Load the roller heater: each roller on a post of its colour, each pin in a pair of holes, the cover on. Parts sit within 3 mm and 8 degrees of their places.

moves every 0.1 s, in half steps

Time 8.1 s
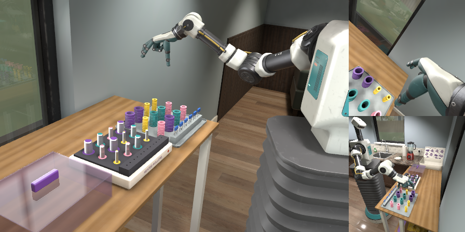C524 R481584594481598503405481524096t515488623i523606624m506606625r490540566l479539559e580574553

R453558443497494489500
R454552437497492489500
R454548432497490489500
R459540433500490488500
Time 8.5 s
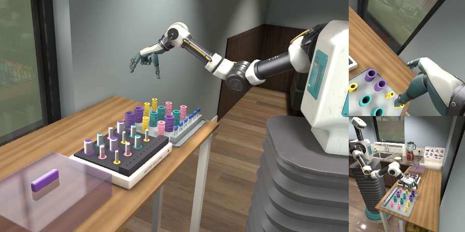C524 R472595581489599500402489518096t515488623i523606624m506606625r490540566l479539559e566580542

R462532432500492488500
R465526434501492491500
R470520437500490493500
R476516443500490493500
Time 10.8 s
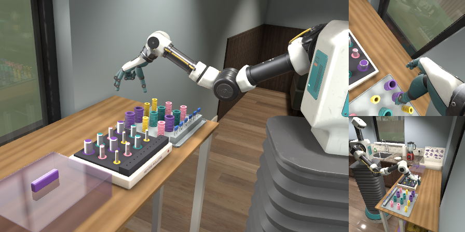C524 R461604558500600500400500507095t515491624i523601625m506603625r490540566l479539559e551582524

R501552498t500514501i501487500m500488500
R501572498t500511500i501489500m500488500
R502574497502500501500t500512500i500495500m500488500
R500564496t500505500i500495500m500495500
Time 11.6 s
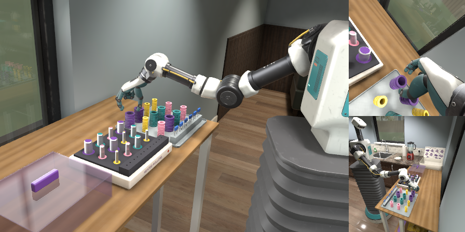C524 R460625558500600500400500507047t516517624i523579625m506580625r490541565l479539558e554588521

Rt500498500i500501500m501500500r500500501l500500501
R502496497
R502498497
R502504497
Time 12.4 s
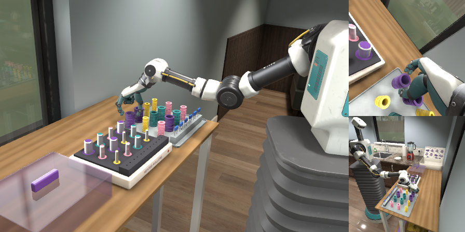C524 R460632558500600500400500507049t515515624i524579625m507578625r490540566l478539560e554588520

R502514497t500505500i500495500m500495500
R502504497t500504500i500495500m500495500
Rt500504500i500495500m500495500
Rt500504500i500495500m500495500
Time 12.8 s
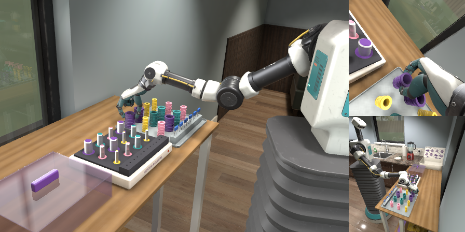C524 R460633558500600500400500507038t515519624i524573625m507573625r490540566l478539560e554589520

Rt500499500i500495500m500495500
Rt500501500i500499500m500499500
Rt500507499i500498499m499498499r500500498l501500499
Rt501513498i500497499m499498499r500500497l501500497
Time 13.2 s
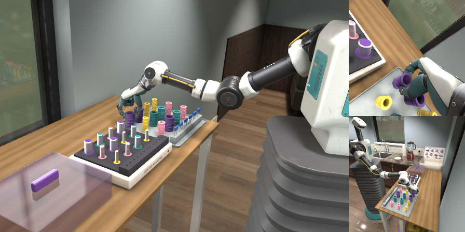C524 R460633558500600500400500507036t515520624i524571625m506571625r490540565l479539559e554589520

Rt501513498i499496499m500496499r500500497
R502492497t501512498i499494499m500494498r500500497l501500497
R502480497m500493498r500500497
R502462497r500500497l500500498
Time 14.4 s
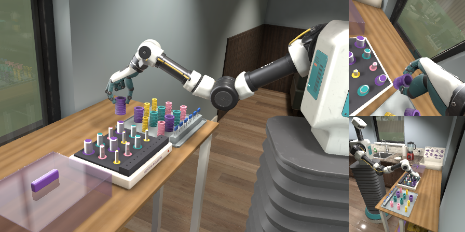C524 R453609537500600500400500497034t515521624i523569625m506571625r490541557l478541551e547586510

R470478400500486500500r499502499l500501499
R470480400500488500500
R470480400500488500500
R471480398500486500500
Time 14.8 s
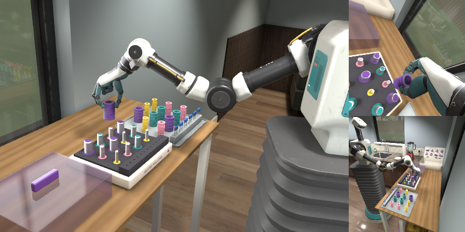C524 R445605513500600500401500487034t515521624i523569625m506571625r490543556l478542550e541583497

R471478398500486500500
R469480397500486500500
R470480400500486500500
R471486405500488500500
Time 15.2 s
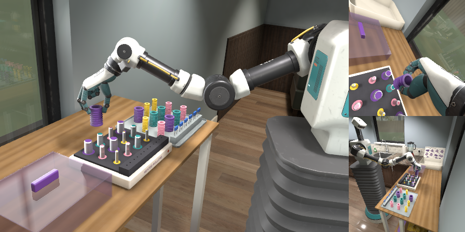C524 R439602493500600500403500476034t515521624i523569625m506571625r490543556l478542550e536577485

R479506424499490502500
R486526447499494502500
R493532473
R499524490
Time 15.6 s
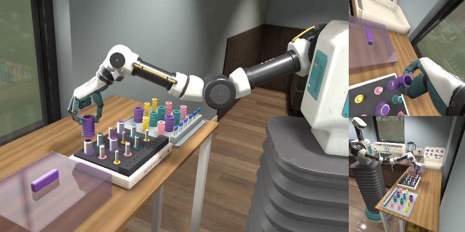C524 R435607483500600500404500473034t515521624i523569625m506571625r490543556l478542550e535574479

hold
R502502497
R502496497
hold
Rt499512498
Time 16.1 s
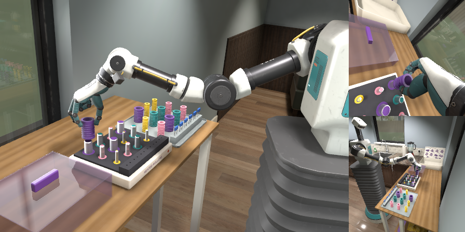C524 R435608483500600500404500473034t515521624i523569625m506571625r490543556l478542550e535575479

R502504492504500500500
R502512489506500501500
R503520488506500501500
R502526492503500502500
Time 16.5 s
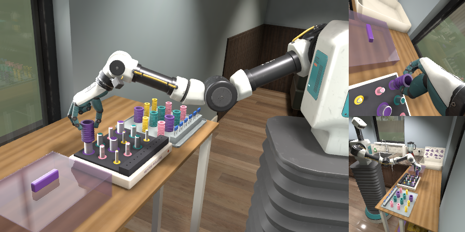C524 R435611482499600503404500473034t515521624i523569625m506572625r490543556l478542550e536575477

R503538495
R503544499
R503538499
R503526499t500509498i500498499m500494498
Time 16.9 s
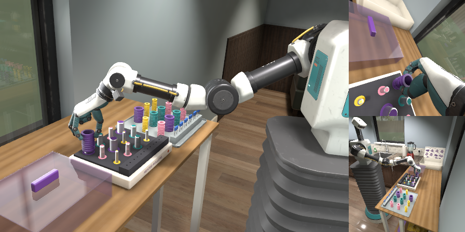C524 R435620482499600503404500473034t514521624i523569625m506572625r490543556l478542550e537578477

R501512498t500503500i500499500m500498500
R502504497t500499500i500501500m500501500
Rt500497500i500503500m500503500
Rt500495500i500505500m500505500
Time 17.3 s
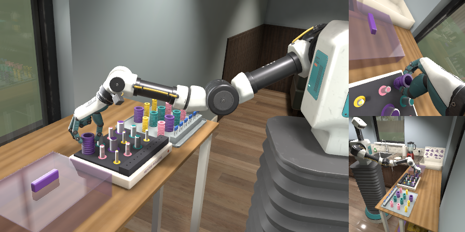C524 R435622482499600504404500473037t514519625i524570625m506573625r490543556l478542550e537578477

Rt500493500i500508501m500507500r500498504l500498504
R501496498t501496500m500505500r500499504l500499503
Ri500504500r500498507l501498505
Rr500499504l501499502
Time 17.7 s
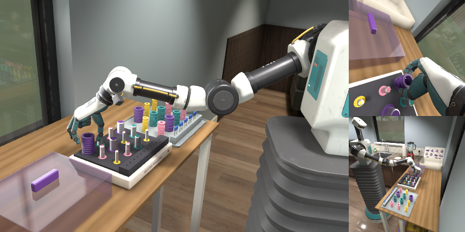C524 R435622482499600503404500473050t515514625i524578626m506580626r490541560l478540554e537578477

Rr500500503l500500502
Ri500501500r500500502l500500502
R504484498t500501500r500500502
R504470498r500500502
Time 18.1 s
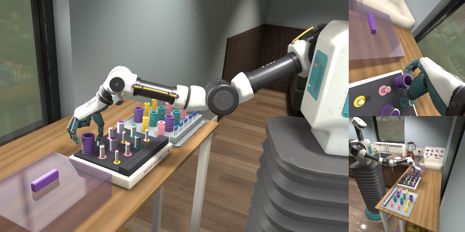C524 R435622482499600503404500473050t515514625i524579625m506580626r490541564l478540557e537578477

R503442499r500500502l501500502
R504416500t500503500i500498500m500497500r500499502
R522416518500496500500m500498500r500499501
R547438542500492500500t500501500i500499500
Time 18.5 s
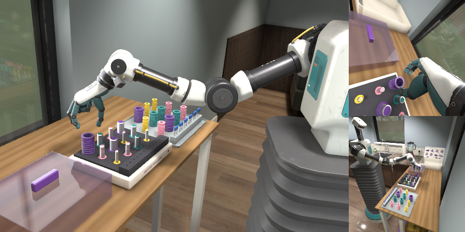C524 R437607483498600503404499472046t515516625i524578625m506578626r490540566l479540559e537577477

R566476564499490497500t500503500i500499500m500498500
R573504572499488497500t500501500i500499500l500499501
R576522575498486499500t500503500i500498500
R576524572498486499500t500501500m500498500
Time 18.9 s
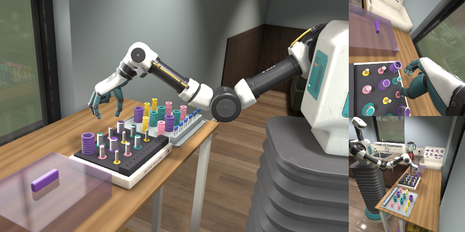C524 R451607498498600503407499464043t515518625i524577625m506576625r490540566l479539560e544588487

R574524571499486497500t500504500i500498500
R573522572499486497500t499500500m500499500
R575524574498488499500
R575524574498488499500
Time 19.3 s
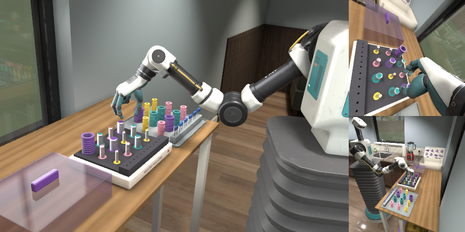C524 R466612513499600502410500456040t515520625i524575625m506574625r490540566l479539560e555597503

R577524573498488499500
R576522572498488499500
R576522572498486499500
R573522572498486499500
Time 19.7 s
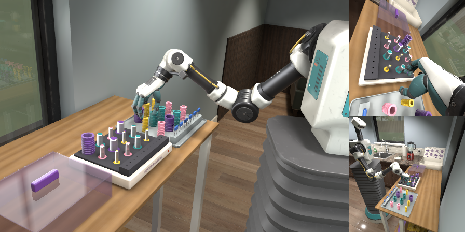C524 R482618529499600501415500447040t515519625i524575625m506574625r490540566l479539560e572600523

R565522566498488499500
R555524552498492499500
R536524533498494499500
R518522513
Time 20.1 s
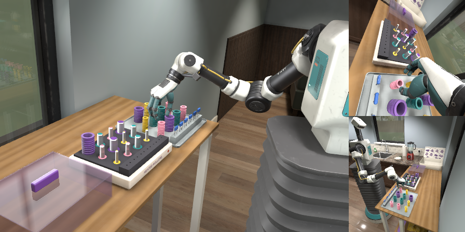C524 R493623541500600500419500441040t515519625i524575625m506574625r490540566l479539560e585596537

R504514500
R501506498
hold
hold
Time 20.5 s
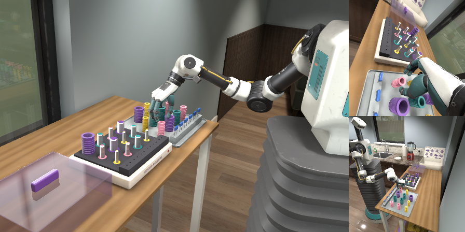C524 R494626541500600500419500441040t515519625i524575625m506574625r490540566l479539560e586596537

hold
hold
R499504497
R499514497
R499526497
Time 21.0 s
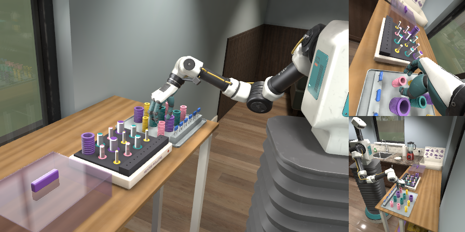C524 R494628541500600500419500441040t515519625i524575625m506574625r490540566l479539560e586597537

R500532496t500506500i500495500m500495500
R502526497
R501516498i500495500m500495500
Rt500505500i500495500m500495500
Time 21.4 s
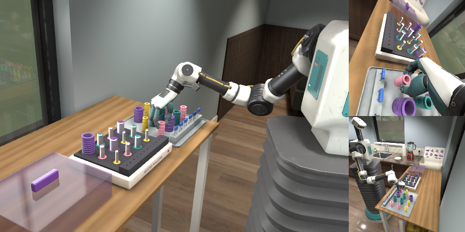C524 R494633541500600500419500441029t515524625i524569625m506569625r490540566l479539560e587599535

Rt500505500i500495500m500495500
Rt500505500i500495500m500495500
Rt500501500i500499500m500494500
Rt501505499i500498499m500498499l500500499
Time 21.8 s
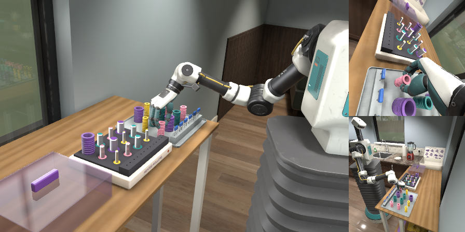C524 R494633541500600500419500441024t515526625i524566626m506564626r490540566l479539560e586599535

Rt501510497i499496499m500498498r500501498l500501498
Rt501514496i499494498m500496497r500500497l501500497
Rr500500497l501501497
Ri499493498m500494498r500500497
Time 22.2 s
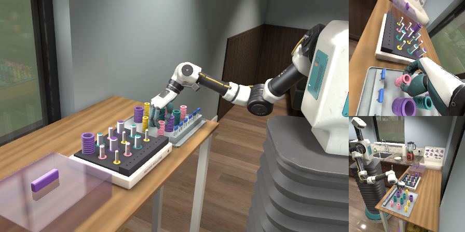C524 R494633541500600500419500441022t515529624i524566625m506565625r490540563l479539557e586599535

R501482498r500500497l501501498
R502464497r500500497l500500498
R499434495
R494414487r500501497l500500498
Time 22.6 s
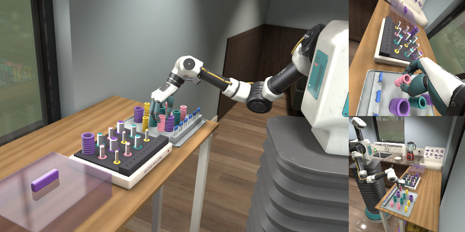C524 R493627541500600500419500441022t515528624i524566625m506565625r490540560l479540554e586597537

R479412466500498500500
R463430445501494498500r500501497l500501498
R451450426501492498500
R443468416500492500500
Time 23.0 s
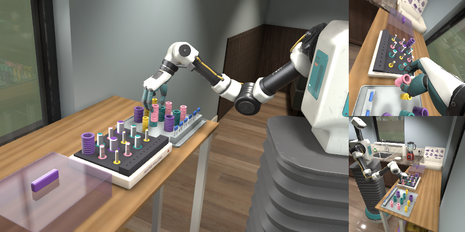C524 R485611529500600500422500438022t515528624i524566625m506565625r490541557l478541552e573597529

R441478413500494500500t500511497r500501499l500501499
R443478414500494500500
R444476412500492500500
R443476414502492501500r499501499
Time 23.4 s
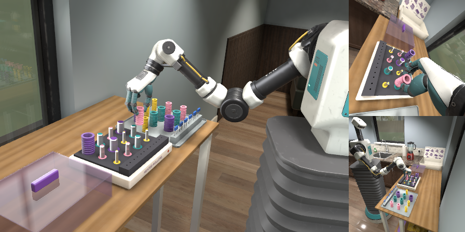C524 R472607511500600500425500434022t515528624i524566625m506565625r490542556l478542551e557596510

R441478413502492501500
R442478411502492501500
R444476412500492500500
R443476414499492502500
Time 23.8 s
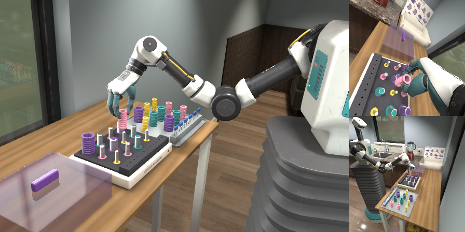C524 R460603493501600500429500430022t515528624i524566625m506565625r489543556l478542551e545589494

R444480415499492502500
R447488418502494501500
R460508438502496501500
R473528456
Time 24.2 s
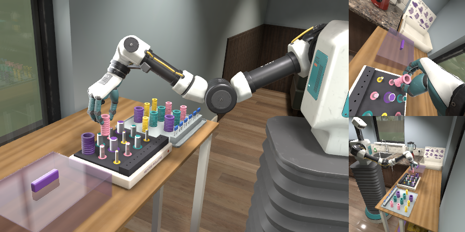C524 R449604478501600501432501427022t515528624i524566625m506565625r489543556l478542551e537579483

R488534477499498502500
R496524491
hold
R503502499
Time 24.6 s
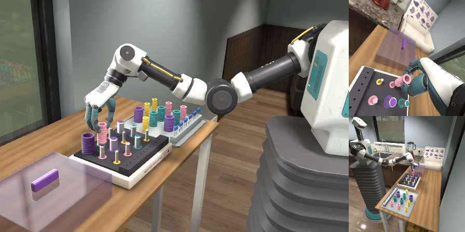C524 R448609477500600500432500426022t515528624i524566625m506565625r489543556l478542551e538579482

hold
hold
R501504498498500499500
R501514498497500498500
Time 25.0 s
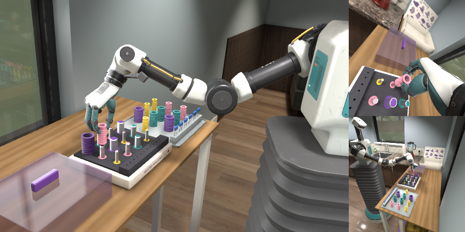C524 R448610477500600499432500426022t515528624i524566625m506565625r489543556l478542551e538579482

R502522501497500498500
R503528499
R502538497
R502544497
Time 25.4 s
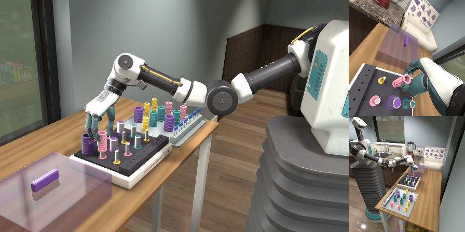C524 R448617477501600498432499426022t515528624i524566625m506565625r489543556l478542551e538580483

R502536497
R501524498t501509498i500495499m500496499
R502512497500500500500t500503500i500498500m500499500
Rt500499500i500501500m500501500
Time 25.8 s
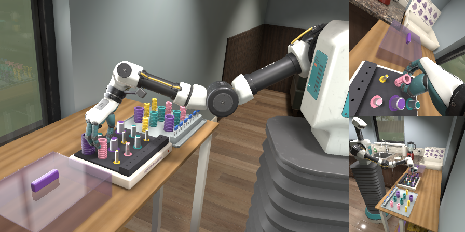C524 R448623477501600498432499426023t515527625i524566626m506565625r489543556l478542551e539581483

Rt500497500i499503500m500503500
Rt500495500i500505500m500505500
Rt500493500i500507500m500507500r500500503l501498502
R501498498t500496500i500504500m500505500r500499504l500499503
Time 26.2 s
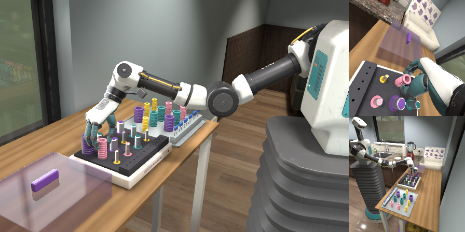C524 R448623477501600498432499426035t515521625i524572626m506572625r490542557l478541552e539581483

Rr500498507l501498506
R503496499r500499504
Rr500500504l500500503
Rr500500502l500500502
Rr500500502
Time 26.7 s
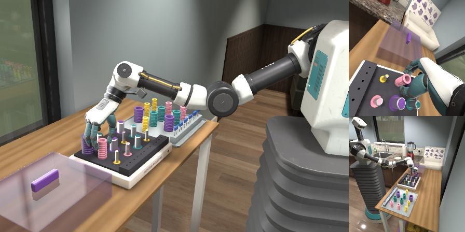C524 R448623477501600498432499426037t515521625i524573626m507573625r490541564l478539558e539581483

R502494497r500500502
R502482497l501500501
R502464497r500499501
R501436498
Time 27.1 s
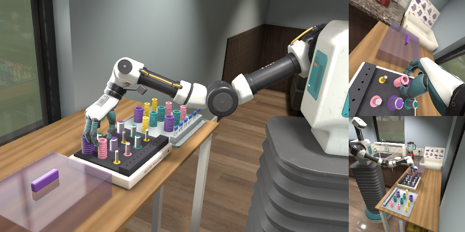C524 R448618477501600498432499426037t515521625i524573626m507573625r490540566l479539559e539581483

R505416503i500499500m500499500
R514416527500502500500
R525438555500504500500
R532474578500504500500
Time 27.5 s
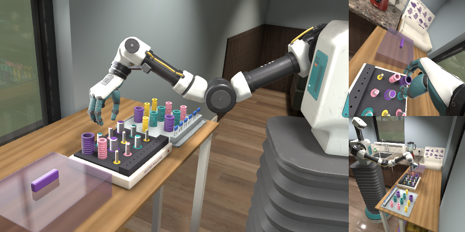C524 R451603485500600498431499428036t515521625i524572625m506572625r490540566l479539559e538580486

R539506587500504500500
R540522592501506498500
R540524592502506501500
R539524589502506501500
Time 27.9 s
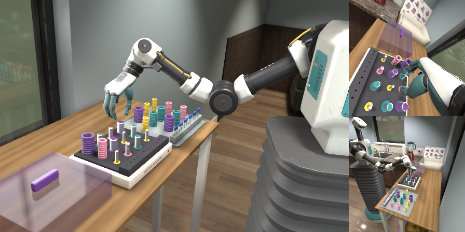C524 R459609504500600498428499430036t515521625i524572625m506572625r490540566l479539559e544586499

R539524589502506501500
R539522589500506500500
R539524589501504498500
R538524591503504499500
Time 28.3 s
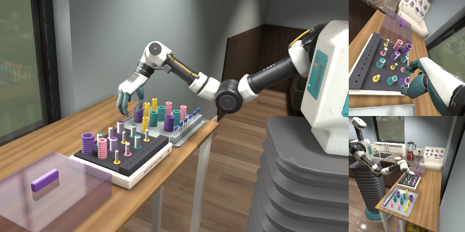C524 R467614524501600499426500433036t515521625i524572625m506572625r490540566l479539559e552590513

R538524591502506501500
R538524591502506501500
R538524588502506501500
R534524575
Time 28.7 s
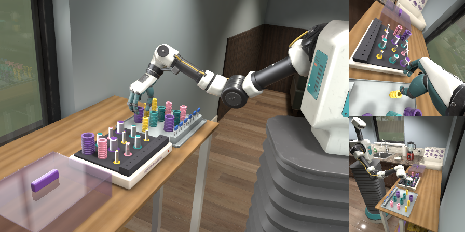C524 R474620543500600500423500436036t515521625i524572625m506572625r490540566l479539559e560589527

R527524559500504500500
R515524533
R507520511
R503510499
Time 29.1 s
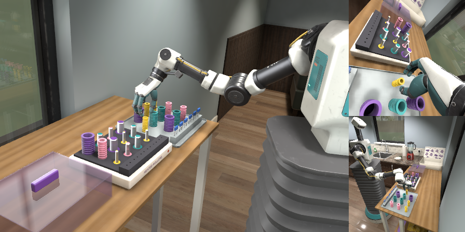C524 R477625550500600500422500437036t515521625i524572625m506572625r490540566l479539559e564589531

hold
R502496497
hold
R502498497
R502504497
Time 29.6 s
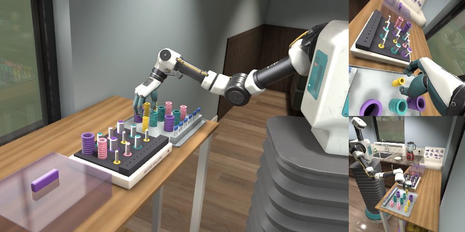C524 R477626550500600500422500437036t515521625i524572625m506572625r490540566l479539559e564589531

R500514496
R500524496
R501530498t500506500i500495500m500495500
R503526499
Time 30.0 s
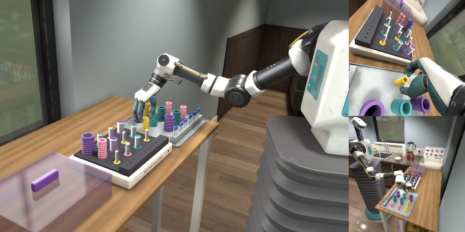C524 R477632550500600500422500437031t515524625i524570626m506570625r490540566l479539559e564590530

R501514498t500505500i500494500m500495500
R502504497t500505500i500494500m500495500
Rt500505500i500494500m500495500
Rt500505500i500494500m500495500
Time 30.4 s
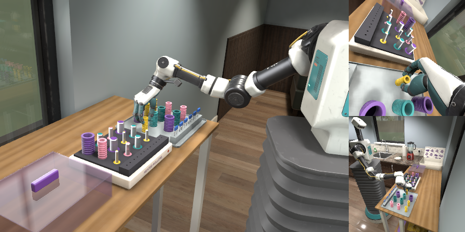C524 R477633550500600500422500437019t515529625i524563626m506563626r490540566l479539559e564590529

Rt500500499i500499500m500495500
Rt500503499i500498499m500499499
Rt501508498i499496499m500498499r500500499l500500499
Rt501513497i499494498m500497498r500500497l500500497
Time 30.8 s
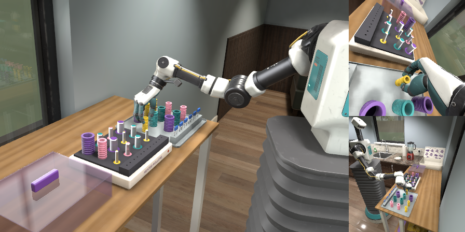C524 R477633550500600500422500437017t515529624i524562626m507562625r490540565l479539559e564590529

Rt501514497i499493498m499495498l501500497
R504494498t501512497r500500497
R504480498r500500497l501501498
R501462498l501500498
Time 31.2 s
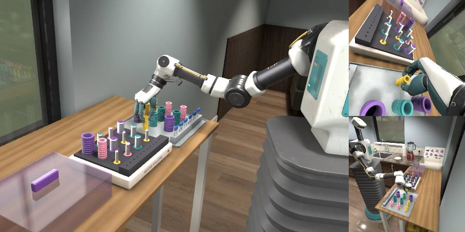C524 R477631550500600500422500437016t515531624i524562626m506562625r490540561l479540555e564590530

R500432496r500500497l500500498
R499410486500498500500r500501497l500500498
R495408462500494500500
R488426434500492500500r500501498l500501498
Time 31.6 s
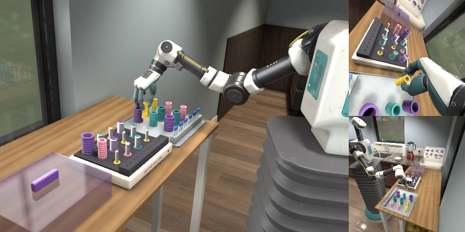C524 R476615545500600500424500435016t515531624i524562626m506562625r490541558l479540553e562588531

R483450408500488500500
R481466397500486500500
R481478393500484500500r500501499l500501499
R480480394500484500500
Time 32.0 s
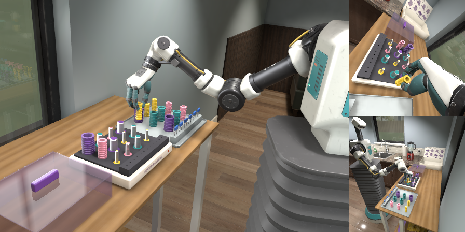C524 R472609524500600500431500428016t515531624i524562626m506562625r490541557l478541552e556590520

R482480395500484500500
R481478393500486500500r500501499
R483480394500486500500
R481480393500484500500
